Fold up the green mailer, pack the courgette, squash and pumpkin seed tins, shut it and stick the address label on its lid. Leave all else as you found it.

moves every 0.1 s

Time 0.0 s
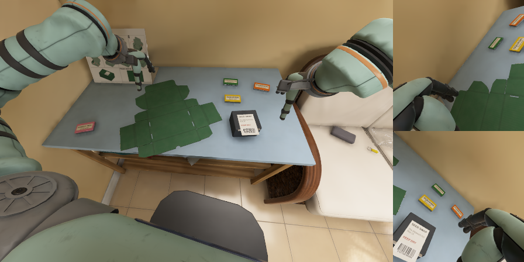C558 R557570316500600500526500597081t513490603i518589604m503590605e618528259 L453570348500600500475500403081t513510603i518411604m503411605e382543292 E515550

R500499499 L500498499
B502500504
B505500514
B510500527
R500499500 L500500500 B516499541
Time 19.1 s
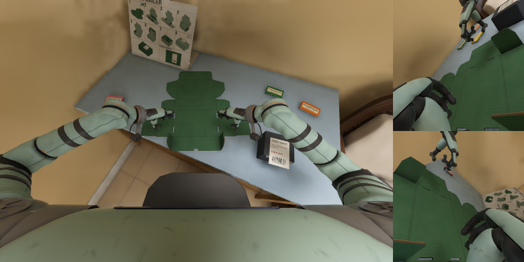C565 R530624319483598506422483560028t513511591i513567591m505536563e610598255 L466624318517598505422517439028t513489591i513433591m506463562e379584261 E500557

R519504547497489504500e497487532 L480505547497511497500
R515508546498491503500e488492532 L484508546498509498500
R512511545498491502500e481495533 L487512545498509498500
R510515544499491501500e475498535 L489515545498509499500
R509520541499493501500 L490519542499507499500
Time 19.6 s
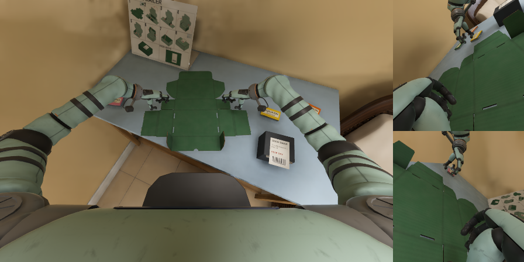C565 R539631347478597496412482543028t513511591i513567591m505536563e603593273 L456631346522598495412517455028t513489591i513433591m506463562e388581276 E500557

R508523537499496500500 L492523537500505499500
R505523529 L494523529
R503520521501500499500 L496520521
R502511510 L498512510
R501503502501500499500
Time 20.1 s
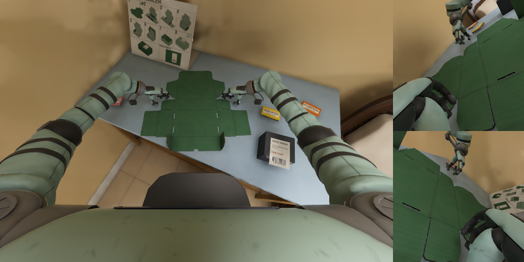C565 R541641359478597494410482541028t513511591i513567591m505536563e590593284 L454641358523597494411518458028t513489591i513433591m506463562e402586285 E500557

hold
L500498498500500501500
L501499499
hold
R500500499 L500500499
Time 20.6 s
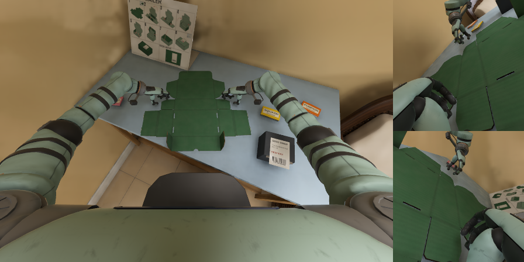C565 R541641359478598495410482541028t513511591i513567591m505536563e590593284 L454642359522597494411517458028t513489591i513433591m506463562e402586286 E500557

R499506500 L501505500500499500500
R498513501 L502511501
R497511500 L502510501
R497506499 L503506500
R495502499 L505502499
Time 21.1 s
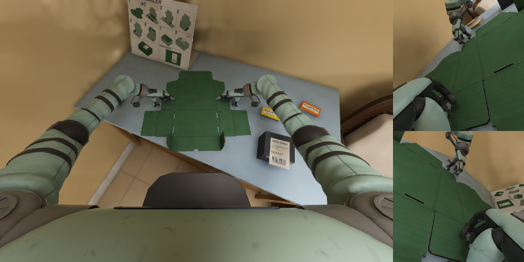C565 R540646360479598495410483541028t513511591i513567591m505536563e587594285 L455646359522597495411518458028t513489591i513433591m506463562e405588287 E500557

R492502498 L508500499
R492501499 L506499499
R494501499t501500500 L504498500501500501500
R495499499 L503496500
R496496499 L503493499
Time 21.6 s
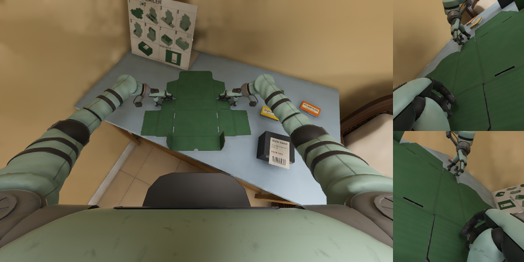C565 R538646360479598494410483541030t512509591i513567591m505536563e586594286 L457646360521598495411517458030t512491591i513433591m506463562e406588287 E500557

R495490499t502502499 L503489499
R495483499501501500500t503503499 L505484499t502498499
R492479498502501500500 L507480498501499500500t502497498
R489478498502500500500t503504498 L510478498502499500500t503496498
R486479499502500500500 L514479498502499500500
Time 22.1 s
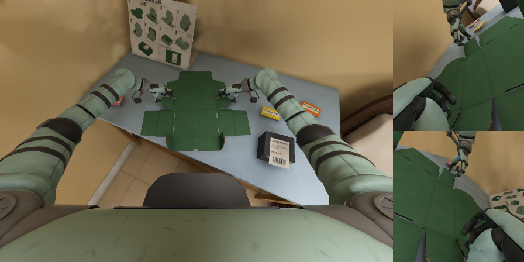C565 R535637360480598497410483540029t512510591i513567591m505536563e589593285 L459637360520598497411517457029t511490591i513433591m506463562e402585287 E500557

R483481499503502499500t504504498 L517481499503499501500
R480485500503506499500 L519485500503495501500
R478488501504509499500 L520488501504490502500t503498499
R476492501504511498500 L522492501504488502500t502499499
R475496501504513498500 L524495502504488502500
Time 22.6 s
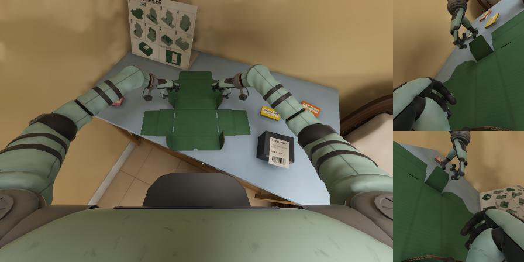C565 R525629362485599506416484552025t515514589i513567591m505536563e590592286 L470629361515599506417516446025t514486589i513433591m506463562e400582289 E500557

R475501502504513499500t500499500 L524499502504488501500t501502500
R476504502503512499500t499498500 L524502502502488500500
R479508502501512500500t498497501 L522506502501488500500t500503500
R480511502501512501500t498496501 L520510502501488500500t499504501
R482512500501512500500t498497500 L518512501501488500500
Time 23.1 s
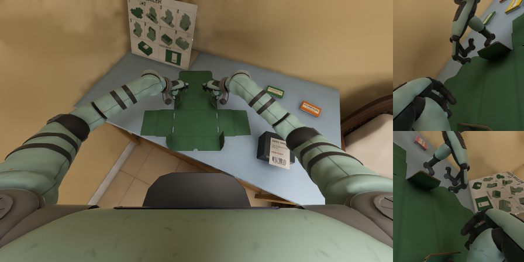C565 R514632362488599511428483568027t514512590i513567591m505536563e583596285 L481632362512599511430517431028t515488590i513433591m506463562e407585290 E500557

R486513498501512500500t498497500 L514513500501488500500t499503500
R491516498501511500500 L509516499501489500500
R495517500501510500500 L504518500501490500500t499501500
R499517500500507500500t500499500 L501517500501493500500
R501514499500503500500 L499514500
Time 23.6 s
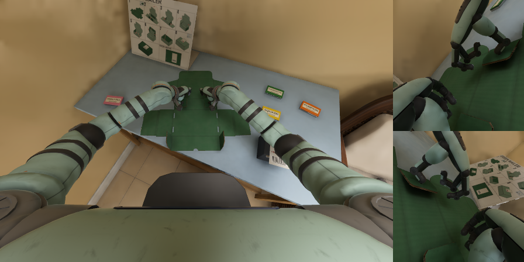C565 R510642363490599514443483580029t512510591i513567591m505536563e575602282 L485642363510598514444517419030t513490591i513433591m506463562e414594287 E500557

R501507499 L499507499500499500500
Rt501500500 Lt500500499
Lt500499499
Rt501501500 L500499499
hold
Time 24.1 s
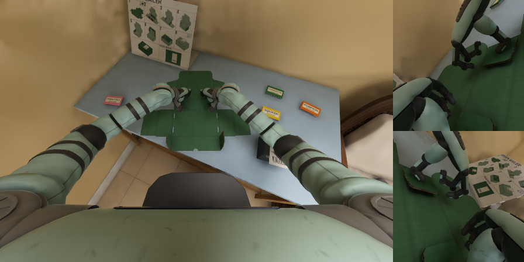C565 R510643363490598514443483580029t513510591i513567591m505536563e575603281 L485643363510599514444517419028t513489590i513433591m506463562e415595287 E500557

R502495499 L498495499500501500500
R511478499500497500500 L489478499500503500500
R520462499500493500500 L480462498500506500500
R526457498500490500500 L475458497500510500500
R529461496500488501500 L471462495500513499500
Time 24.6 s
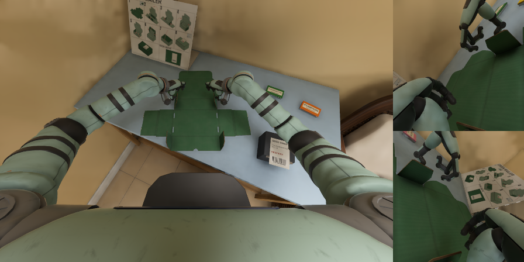C565 R520628362489598513434483573028t513511591i513567591m505536563e585597283 L475629362511598513435517426028t513489590i513433591m506463562e405587288 E500557

R534474489497485503500 L466474488497515498500t500501500
R539487482495484504500 L461487480495516497500
R540496477494484505500 L460497476494516495500
R539503474494484505500 L461504474494515495500
R538508474495486504500 L463508473495514496500
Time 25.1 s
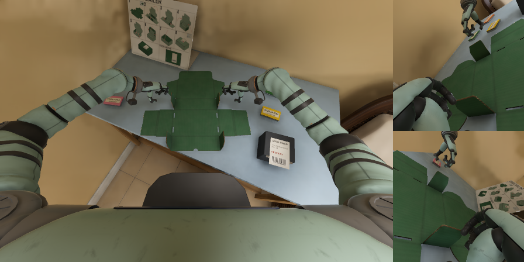C565 R540626351480598500417483553028t513511591i513567591m505536563e603590277 L455626350520598501418517445029t513489591i513433591m506463562e388577280 E500557

R536513474496489503500 L465512473496511497500
R532517475498492502500 L469517474498508498500
R528520476499495501500 L473521475499506499500
R525520478499496500500 L477521477499504500500
R521519480500497500500 L480519480499503500500
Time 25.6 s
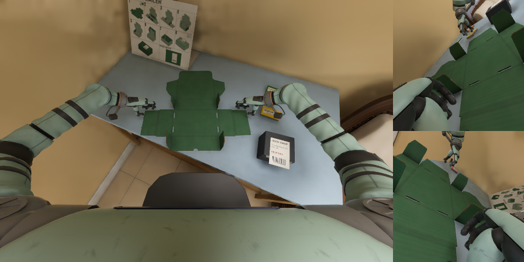C565 R556636338478597495412482543028t513511591i513567591m505536563e610592265 L440636337522597496412518455029t513489591i513433591m506463562e380580267 E500557

R519517482500497499500 L481517482499503500500
R516514485500497499500 L484514485
R509507491 L492507491500501501500
L498501497
hold
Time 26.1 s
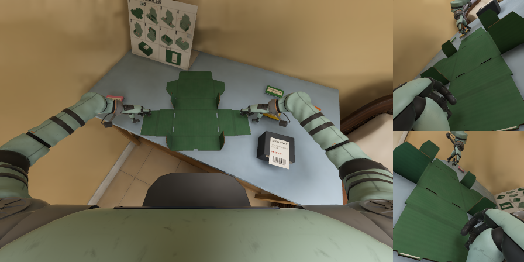C565 R561641333479598495410483541028t513511591i513567591m505536563e612593259 L434641333521598495411517457029t513489591i513433591m506463562e379582262 E500557

hold
R498506499 L500505500500501499500
R496512498500501500500 L501512501
R497511498 L502511501
R497507499 L502506500
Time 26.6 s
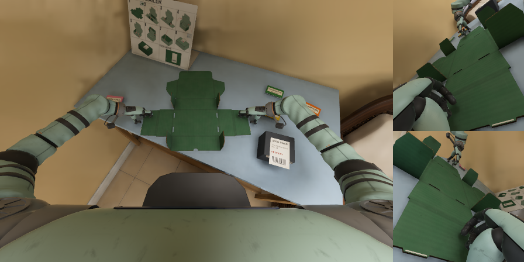C565 R560646333479598495411483542028t513511591i513567591m505536563e611595259 L435646333522597494411518458029t513489591i513433591m506463562e381585263 E500557

R495502499 L505502499
R493501498 L507500499
R493500499 L507499499
R494500500 L505498500t501499500
R495498500t501502499 L504497500
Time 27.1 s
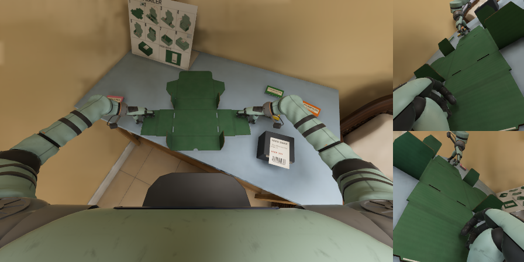C565 R558646334480598495410484541031t512508591i513567591m505536563e610596260 L437646334522597494411517458031t511492591i513433591m506463562e382585264 E500557

R496496499t502503499 L504494500t502497499
R496490500t502504499 L504489499t503496499
R495484500t503505498e500498501 L505484499t503495498
R492481499 L508481498
R489480498t504506497 L511480498t504494498
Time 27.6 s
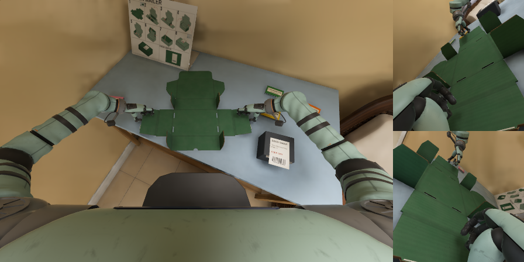C565 R557640334480598495410483541031t510509591i513567591m505536563e611594260 L438639333521598495411517458031t511491591i513433591m506463562e380582264 E500557

R485481499 L514481499500500499500t504494498
R482483500t505506498 L517483499t505494498
R478486500t505505498 L520486499
R476490499 L522490499
R475495499 L524494500t503499499
